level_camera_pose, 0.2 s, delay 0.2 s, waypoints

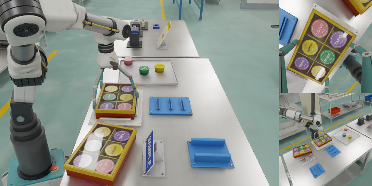R -121 557 934, 3 100 0, -100 3 5, 175, tips 0 -108 192, 79 52 197, -80 53 196. Base. Camera 598, 0 50 87, 100 1 0
R470639483503600500400503505175t500500500i500500500m500500500 B500500500

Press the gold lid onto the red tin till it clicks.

R470643483500600501400500504169t500525508i483484506m516484506 B501501500
